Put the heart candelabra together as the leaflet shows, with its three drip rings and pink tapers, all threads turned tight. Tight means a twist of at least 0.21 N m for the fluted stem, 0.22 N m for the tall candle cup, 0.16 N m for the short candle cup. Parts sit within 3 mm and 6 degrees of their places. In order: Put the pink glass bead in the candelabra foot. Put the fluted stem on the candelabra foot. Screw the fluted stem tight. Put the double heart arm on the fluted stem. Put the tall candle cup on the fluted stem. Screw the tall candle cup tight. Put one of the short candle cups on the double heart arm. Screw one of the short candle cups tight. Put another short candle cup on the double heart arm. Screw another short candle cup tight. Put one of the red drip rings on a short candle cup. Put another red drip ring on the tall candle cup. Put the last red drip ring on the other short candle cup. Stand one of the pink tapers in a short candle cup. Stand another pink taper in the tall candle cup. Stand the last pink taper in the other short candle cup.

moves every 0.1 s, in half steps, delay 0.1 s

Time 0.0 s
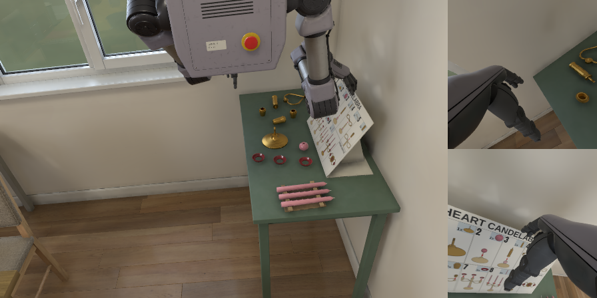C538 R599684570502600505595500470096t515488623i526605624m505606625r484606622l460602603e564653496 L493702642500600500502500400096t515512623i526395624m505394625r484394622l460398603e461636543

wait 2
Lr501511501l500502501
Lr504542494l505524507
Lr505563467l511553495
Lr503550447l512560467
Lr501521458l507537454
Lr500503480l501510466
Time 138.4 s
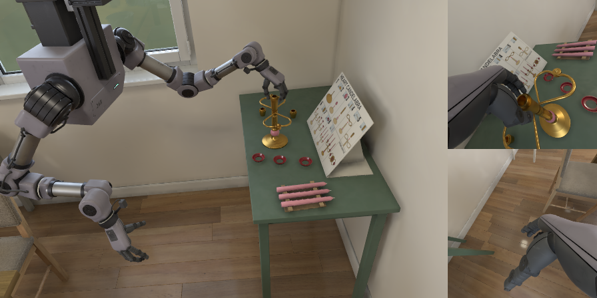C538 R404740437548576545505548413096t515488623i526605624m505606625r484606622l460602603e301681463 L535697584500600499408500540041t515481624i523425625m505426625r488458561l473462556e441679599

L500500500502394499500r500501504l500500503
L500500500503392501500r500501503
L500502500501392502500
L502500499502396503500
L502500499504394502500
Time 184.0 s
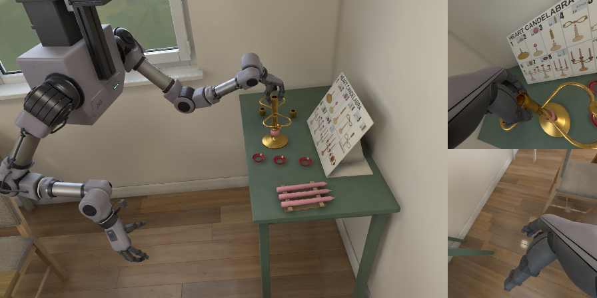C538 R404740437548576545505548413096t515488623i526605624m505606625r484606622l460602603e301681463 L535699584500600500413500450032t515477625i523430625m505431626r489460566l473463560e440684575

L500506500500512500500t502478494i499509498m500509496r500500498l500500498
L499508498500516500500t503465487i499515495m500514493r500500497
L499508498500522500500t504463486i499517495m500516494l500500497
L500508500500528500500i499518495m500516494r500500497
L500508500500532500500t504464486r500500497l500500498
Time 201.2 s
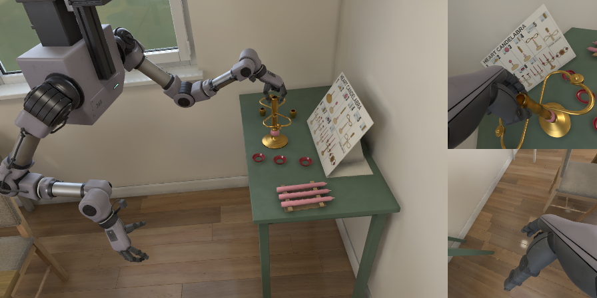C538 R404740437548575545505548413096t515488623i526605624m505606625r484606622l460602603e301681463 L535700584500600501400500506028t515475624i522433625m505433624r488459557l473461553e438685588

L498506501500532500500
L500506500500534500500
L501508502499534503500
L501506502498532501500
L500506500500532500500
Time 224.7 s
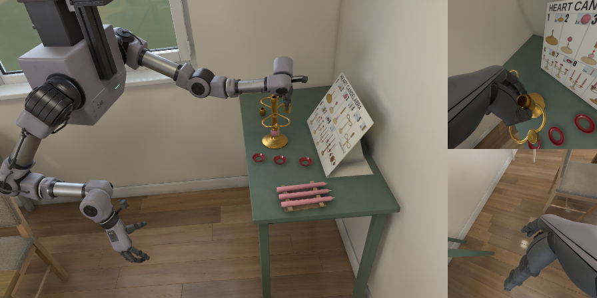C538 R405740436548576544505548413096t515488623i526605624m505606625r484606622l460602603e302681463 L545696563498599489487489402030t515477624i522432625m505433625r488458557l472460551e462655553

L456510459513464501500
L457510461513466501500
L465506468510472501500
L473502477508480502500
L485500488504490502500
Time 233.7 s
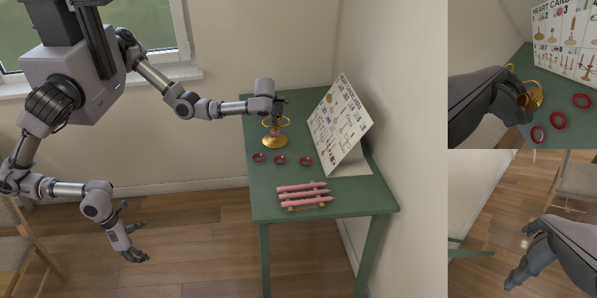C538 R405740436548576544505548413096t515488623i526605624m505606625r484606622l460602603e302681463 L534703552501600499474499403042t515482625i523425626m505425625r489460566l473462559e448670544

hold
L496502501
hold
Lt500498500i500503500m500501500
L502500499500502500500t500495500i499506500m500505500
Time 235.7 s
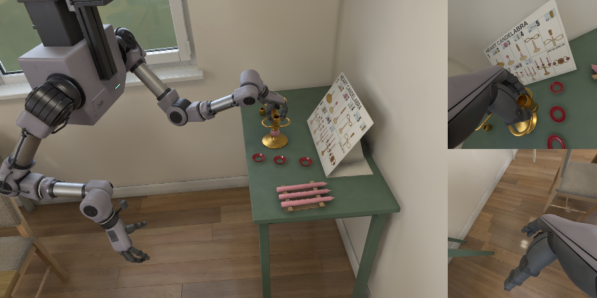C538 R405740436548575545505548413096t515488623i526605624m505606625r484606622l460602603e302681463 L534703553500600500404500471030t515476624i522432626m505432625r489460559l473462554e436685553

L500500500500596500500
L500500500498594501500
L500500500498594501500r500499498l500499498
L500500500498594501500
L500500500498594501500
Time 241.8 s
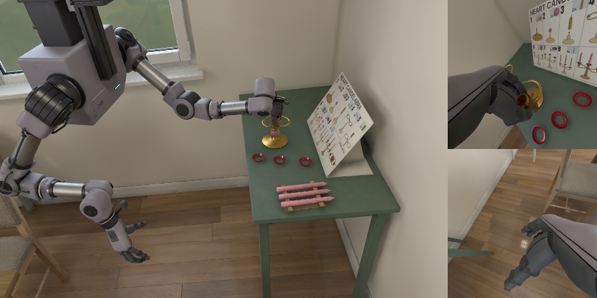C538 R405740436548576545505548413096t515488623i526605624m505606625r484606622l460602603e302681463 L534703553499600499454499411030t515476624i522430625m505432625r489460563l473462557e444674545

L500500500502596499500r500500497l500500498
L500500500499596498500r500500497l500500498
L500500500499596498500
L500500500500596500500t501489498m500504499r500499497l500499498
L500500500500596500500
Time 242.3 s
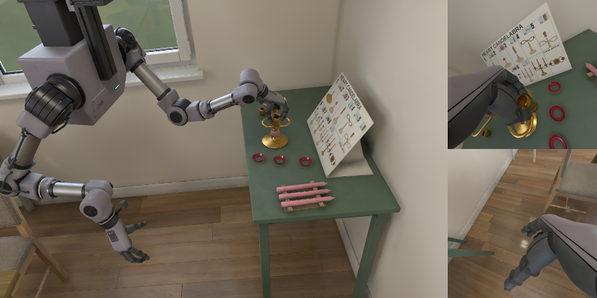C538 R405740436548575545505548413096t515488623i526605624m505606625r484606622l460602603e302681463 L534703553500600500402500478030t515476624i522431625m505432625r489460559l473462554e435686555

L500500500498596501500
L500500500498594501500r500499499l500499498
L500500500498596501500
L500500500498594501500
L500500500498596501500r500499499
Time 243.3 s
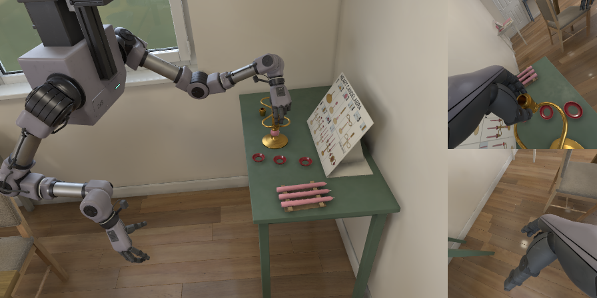C538 R405740436548575544505548413096t515488623i526605624m505606625r484606622l460602603e302681463 L534703553500600500497500600030t515476624i522431625m505432625r488457555l472460551e457667576

L500498500500550500500
L500498500501522502500
hold
hold
L500500500500496500500t499490498i500506499m500503499
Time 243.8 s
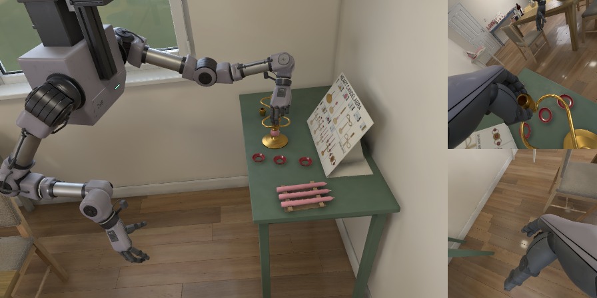C538 R405740436548576544505548413096t515488623i526605624m505606625r484606622l460602603e302681463 L534703553500600500533500594030t516476624i522431625m505432625r488457555l472460551e466652571

L500500500500494500500t500496500i500502500m500501500
L500500500500488500500t500501500i500499500m500499500
L500500500500476500500
L500500500500446500500i500499500m500499500
L498502501500420500500t501501500i500499500m500499500
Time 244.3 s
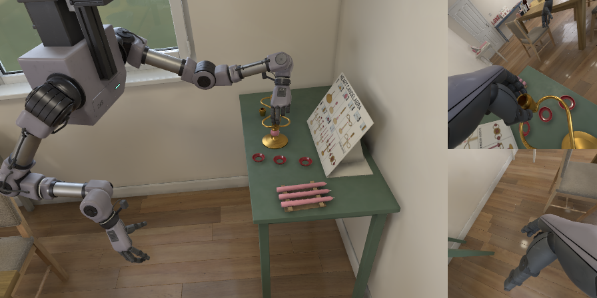C538 R405740436548576544505548413096t515488623i526605624m505606625r484606622l460602603e302681463 L534703553500600500523500597033t515478625i523430625m505431625r488457555l472460551e463658573

L497502502500406500500t501502500i500498500m500498500
L497502499500398500500t500504500i500496500m500496500
L501500497500396500500t500503500
L502502499500400500500i500498500m500497500r500501502l500501501
L500502500500398500500r500501505l500501504
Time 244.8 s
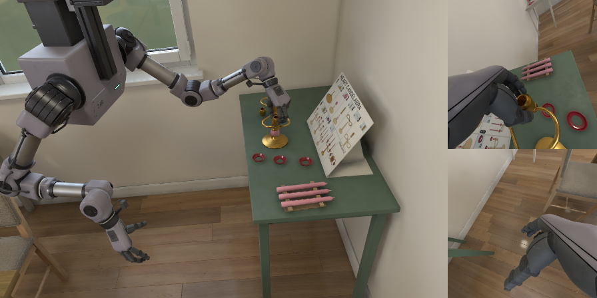C538 R405740436548576545505548413096t515488623i526605624m505606625r484606622l460602603e302681463 L534703553499600500442499582040t516481625i523426626m505427625r488457555l472460551e446680577

L500500500502396499500r500503506l500501504
L500500500502398499500t499500500m500499500r500502506l500501505
L502500499502398499500r500501505l500501505
L500502500503398501500r500500504
L500500500504400499500
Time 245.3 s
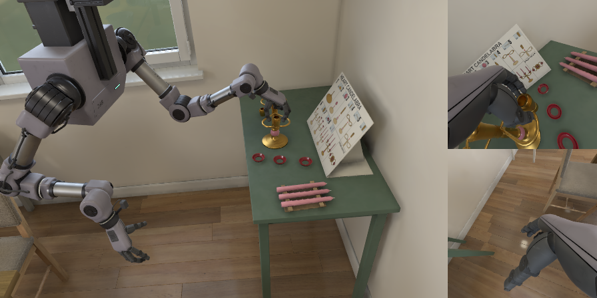C538 R405740436548576544505548413096t515488623i526605624m505606625r484606622l460602603e302681463 L534703553499600498400499500042t515482625i523425625m505425625r489460563l473462557e436687560

L502500499504398502500l500500501
L501500497504400502500
L501500497503400501500
L501500497503400501500
L502500499504400502500
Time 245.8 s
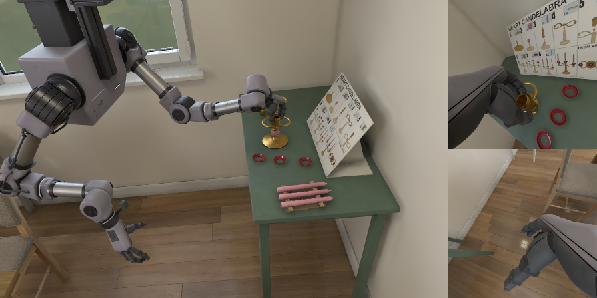C538 R405740436548576544505548413096t515488623i526605624m505606625r484606622l460602603e302681463 L534703553500600498441499420042t515482625i523425625m505425625r489460566l473462559e441678546

L501498502504404502500
L499496503503436501500
L498496501501474502500
hold
L500500500
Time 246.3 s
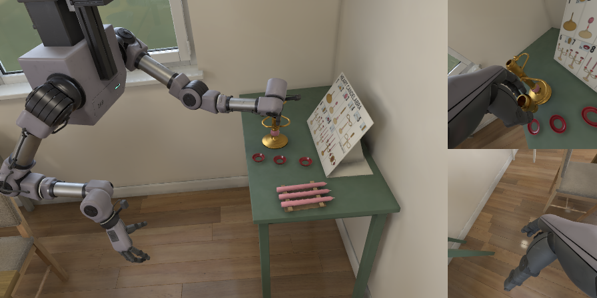C538 R405740436548575544505548413096t515488623i526605624m505606625r484606622l460602603e302681463 L534703553500600500503500400042t515482625i523425625m505425625r489460566l473462559e455661543

Lt500498500i500502500m500501500
L501500502500502500500t500494500i500505500m500504500
L500502500499504498500i499505500m500505500
L500502500499508498500t500495500i499505500m500505500
L500502500500510500500t501500500i499506500m500505500
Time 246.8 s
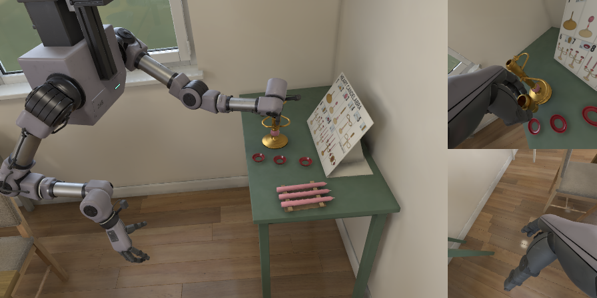C538 R405740436548576544505548413096t515488623i526605624m505606625r484606622l460602603e302681463 L534703553500600500502500400034t515478625i523430626m505429625r489460566l473462559e454662543

L500502500500512500500t500501500i500501500m500505500
L500500500500518500500t500495499i500502499m500501500
L499500498500530500500t500489498i500503499m500501499r500499498l500500498
L501502497500546500500t500487498i500505499m500502499r500500497
L500502500500566500500t500489498r500500497l500500497
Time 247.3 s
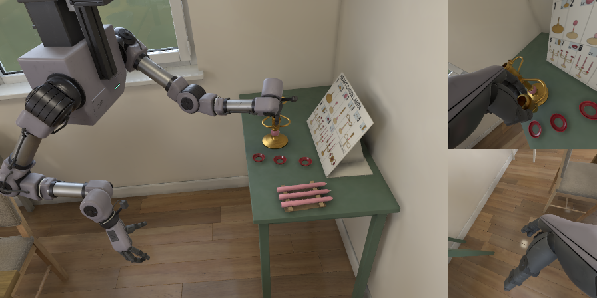C538 R405740436548576544505548413096t515488623i526605624m505606625r484606622l460602603e302681463 L534703553500600500485500401031t515477625i522431625m505431625r489460565l473462559e451667544

L500500500500584500500t500489497i499507498m500506498r500500497
L500500500499594498500t501488497r500500497l500500498
L499500503499596498500r500500497l500500498
L498500501502596499500r500499497l500500498
L500500500502594499500r500499497l500499498
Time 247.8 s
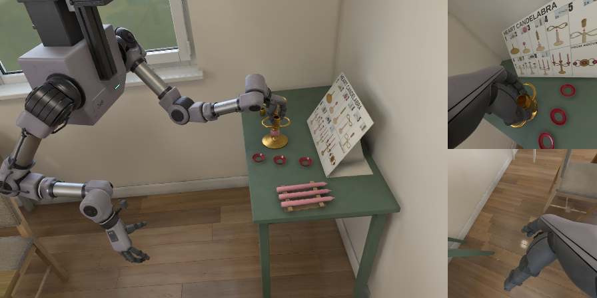C538 R405740436548576545505548413096t515488623i526605624m505606625r484606622l460602603e302681463 L534703553500600499421499438030t515476624i522432625m505431625r489460560l473462555e438681548

L501500502499594498500
L501500502497596499500r500499498l500499498
L501500502498594501500
L501500502500598500500
L501500502500596500500t500488498r500499499l500499499
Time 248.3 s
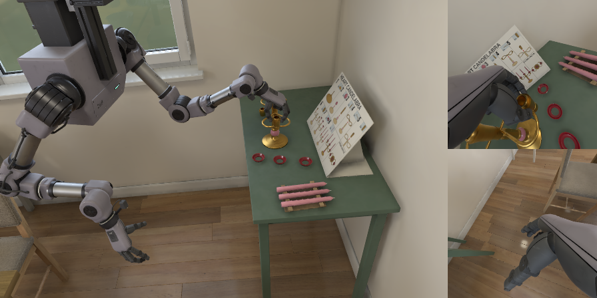C538 R405740436548575545505548413096t515488623i526605624m505606625r484606622l460602603e302681463 L534704553500600500402500521030t515476624i522432625m505431625r488458556l473461552e437687564

L501500502498596501500
L501500502498596501500
L501500502498594501500
L501500502499594503500
L503498501499594503500
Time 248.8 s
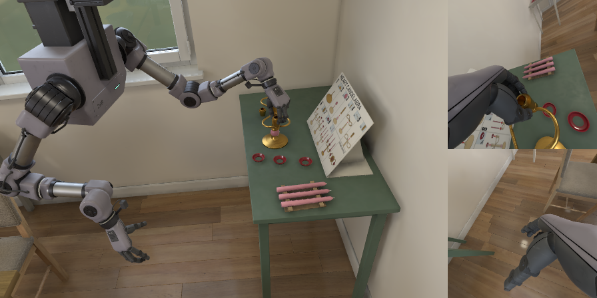C538 R405740436548575545505548413096t515488623i526605624m505606625r484606622l460602603e302681463 L534704553501600501454500589030t515476625i522432625m505432625r488457556l472460551e448678577

L503498501498590501500
L503500501498582501500t499488497
L500498500499564503500
L500498500499534503500
hold
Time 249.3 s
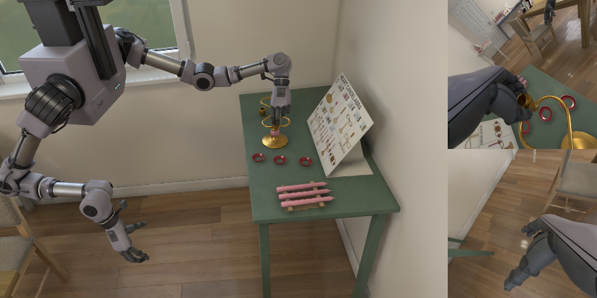C538 R405740436548575544505548413096t515488623i526605624m505606625r484606622l460602603e302681463 L534704553501600500528500596030t516476624i522431625m505431625r488457556l472460551e464656573

hold
hold
L502498499500498500500t499493499i500504500m500503499
L502498499500496500500t500499500i500501500m500501500
L500498500500488500500t500501500i500499500m500499500
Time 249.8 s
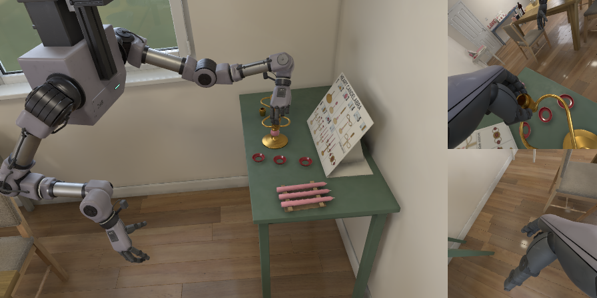C538 R405740436548576544505548413096t515488623i526605624m505606625r484606622l460602603e302681463 L534704553500600499531501595030t515476624i522431625m505431625r488457556l472460551e465654572

L500500500501474502500
L500502500501446502500t500501500i500499500m500499500
L500502500500420500500i500499500m500499500
L497502502500406500500t500504500i500496500m500496500
L497502499498400501500t500503500
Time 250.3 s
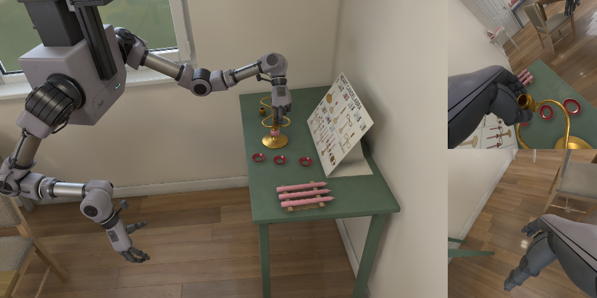C538 R405740436548576545505548413096t515488623i526605624m505606625r484606622l460602603e302681463 L534703553500600500493500600034t515478625i523429625m505430625r488457556l472460551e457668576

L499500498498398501500i500498500m500497500r500501502l500501501
L500500500500400500500i500499500r500501505l500501504
L500502500502400499500r500503506l501502505
L502502499502398499500r500502506l500501505
L499502498502400499500r500501505l500501504
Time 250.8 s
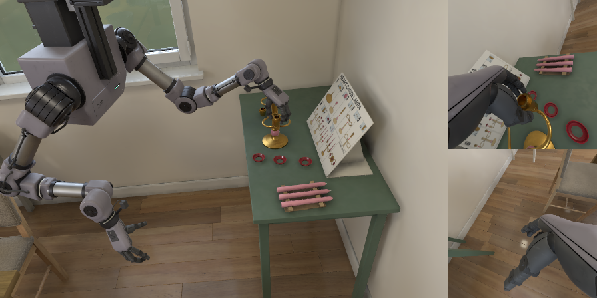C538 R405740436548576544505548413096t515488623i526605624m505606625r484606622l460602603e302681463 L534703553500600499416500554041t515481625i523426626m505426625r488459560l473462555e440685572

L500500500502398499500r500500504
L500502500503396501500l500500502
L502500499503398501500
L501500497503398501500
L501500497501400502500
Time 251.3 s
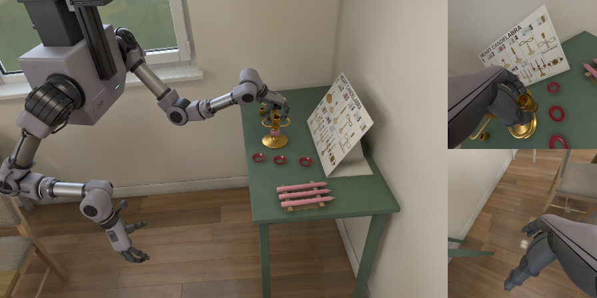C538 R405740436548576544505548413096t515488623i526605624m505606625r484606622l460602603e302681463 L534703553500600499407500464041t515481625i523425626m505426625r489460566l473462559e436685553

L501500497502400503500
L502500499502398503500
L500500500503400501500
L500498500503404501500
L498496501502434503500
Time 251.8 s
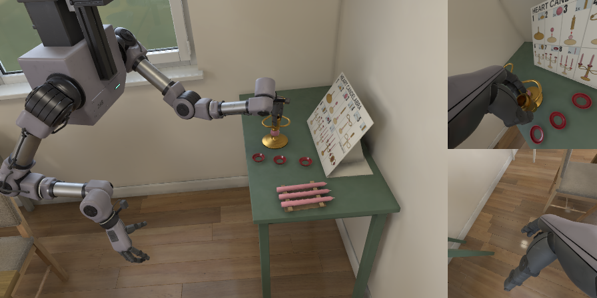C538 R405740436548576544505548413096t515488623i526605624m505606625r484606622l460602603e302681463 L534704552501600499473499404041t515481625i523425626m505426625r489460566l473462560e448670544

L499496503501476502500
hold
hold
hold
hold
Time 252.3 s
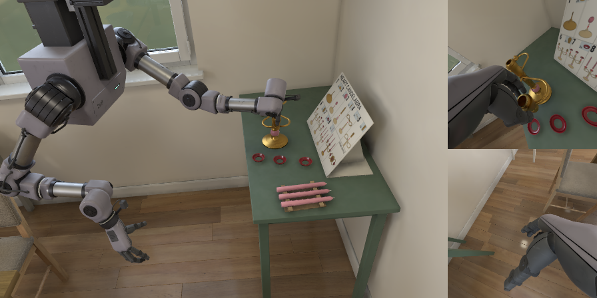C538 R405740436548576544505548413096t515488623i526605624m505606625r484606622l460602603e302681463 L534703553500600500502500400041t515481625i523425626m505426625r489460566l473462560e454662543

hold
L502502499
hold
hold
hold
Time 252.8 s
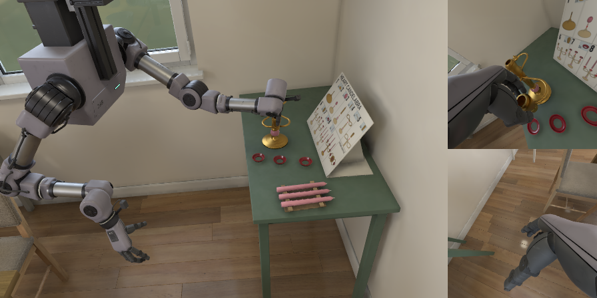C538 R405740436548576544505548413096t515488623i526605624m505606625r484606622l460602603e302681463 L534704553500600500502500400041t515481625i523425626m505426625r489460566l473462560e454661543

Lt500498500i500502500m500501500
L497500499501504502500t500494500i499505500m500505500
L497500499501508502500i499505500
L500502500500510500500t500495500i499506500m500505500
L500502500500512500500t500500499i500501500m500505500
L500500500500518500500m500502500
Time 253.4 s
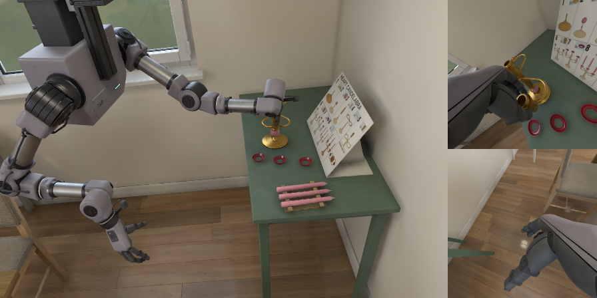C538 R405740436548576544505548413096t515488623i526605624m505606625r484606622l460602603e302681463 L534704553500600500496500400032t515477625i523430626m505431625r489460566l473462560e453663543

L500500500500532500500t500494499i500503499
L500500500500548500500t501489499i500506499m500502499r500500497l500500498
L500500500500568500500t500492499i500505499m500502499
L500502500498584501500t500492498m500503498r500500497l500500497
L500502500500594500500t500491498i500505499m500504498r500500497
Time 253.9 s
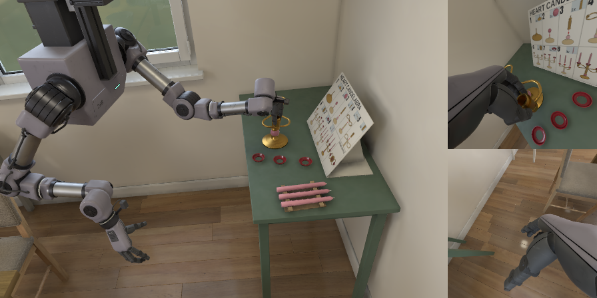C538 R405740436548576544505548413096t515488623i526605624m505606625r484606622l460602603e302681463 L534703553499600500453500412030t515476624i522430626m505431625r489460563l473462558e446673544

L500500500499594498500t500490498i500506499l500500498
L500500500499594498500t500489498m500505499r500500497l500500498
L500500500500594500500t501488498i499507499r500499497l500500498
L500500500500598500500l500500498
L500500500500594500500m500505498r500499498l500499498
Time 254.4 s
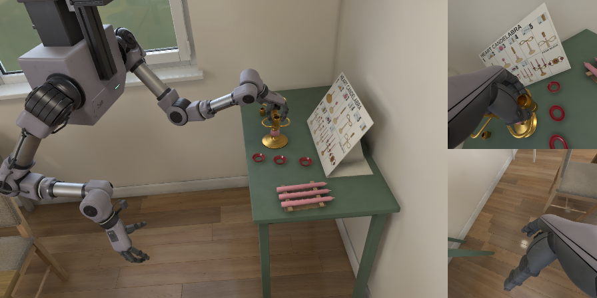C538 R405740436548576545505548413096t515488623i526605624m505606625r484606622l460602603e302681463 L534704553499600500402499479030t515475624i522431626m505431625r488459559l473462554e436685553

L500500500498596501500
L500500500498594501500r500499498l500499498
L500500500498596501500
L500500500498596501500
L500500500497596502500r500499499l500499499
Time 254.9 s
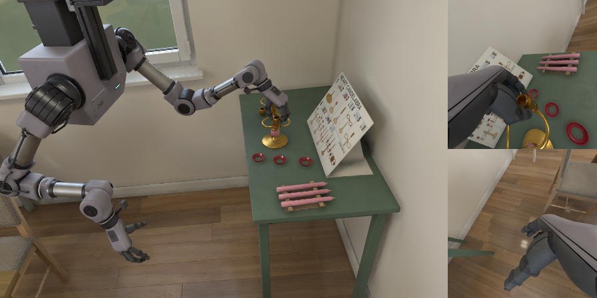C538 R405740436548575545505548413096t515488623i526605624m505606625r484606622l460602603e302681463 L534704553500600501422499563030t515476625i522431626m505432625r488458556l473461552e440685571

L500500500497594502500
L500500500498594501500
L500500500498594501500
L500500500498588501500
L502500499500578500500
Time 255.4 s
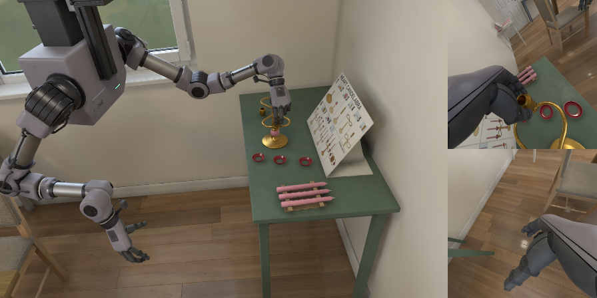C538 R405740436548575544505548413096t515488623i526605624m505606625r484606622l460602603e302681463 L534704553500600500498500600030t515476625i522431626m505432625r488457555l472460551e456669577

L500500500500560500500
L500498500501530502500
L499500498501508502500
hold
L500500500
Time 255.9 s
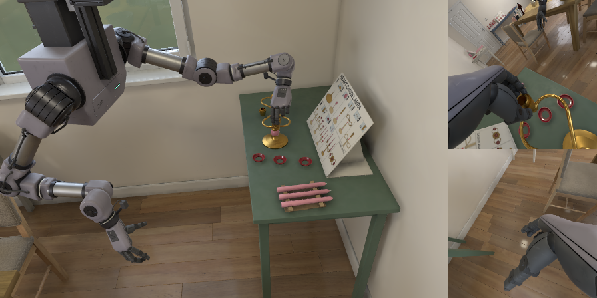C538 R405740436548576544505548413096t515488623i526605624m505606625r484606622l460602603e302681463 L534704553500600500532500595030t515476625i522431626m505432625r488457555l472460551e466653571

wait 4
L497500499
hold
hold
L500500500500500500500t500490498i500505499m500503499
L500500500500496500500t500496499i500502499m500501499
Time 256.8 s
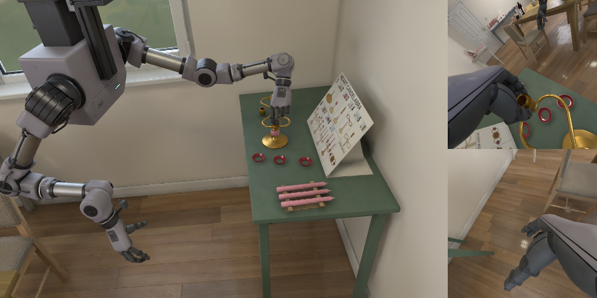C538 R405740436548576544505548413096t515488623i526605624m505606625r484606622l460602603e302681463 L534704553500600500532500595030t515476625i522431626m505432625r488457555l472460551e466653572

L497500499500488500500t500501500i500499500m500499500
L498500501500476500500
L500500500500446500500t501501500i500499500m500499500
L500500500500418500500i500499500m500499500
L498502501500406500500t500502500i500497500m500497500
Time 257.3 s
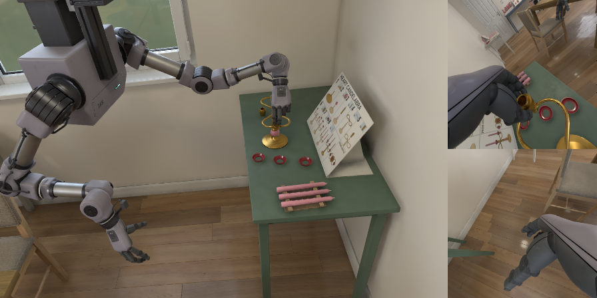C538 R405740436548576545505548413096t515488623i526605624m505606625r484606622l460602603e302681463 L534703553500600500502500600034t515478625i523429626m505430625r488457555l472460551e461663575

L498502501500400500500t500505500i501494500m500495500r500501503l500501502
L500502500499400498500t500504500i500496500m500495500r500501505l500501504
L500500500499400498500t500502499m500498500r500501505l500501504
L499500498500398500500r500501505l500501505
L502500499502400499500t500499500r500501505l500501504
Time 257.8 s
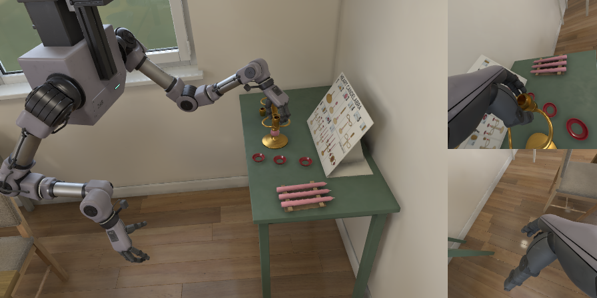C538 R405740436548576544505548413096t515488623i526605624m505606625r484606622l460602603e302681463 L533703553499600499422500563043t515482624i523424626m505425625r488458560l473461555e443683575

L502502499502398499500r500501505l500501504
L500502500503396501500i500501499r500501503
L500502500503398501500
L502498499503398501500
L501500497504398502500
